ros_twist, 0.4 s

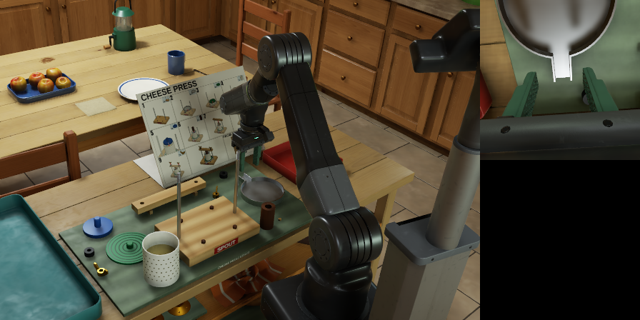R 660 -76 80, 0 0 -100, -25 97 0, 51. Base. Camera -659 626 1044, 75 -38 -54, -42 -91 6

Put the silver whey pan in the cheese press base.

twist: {linear: {x: 0.005, y: 0.005, z: -0.037}, angular: {x: 0.00, y: 0.00, z: -0.02}}
gripper: {position: 0.051}
cmd_vel: {linear: {x: 0.000, y: 0.000}, angular: {z: 0.000}}
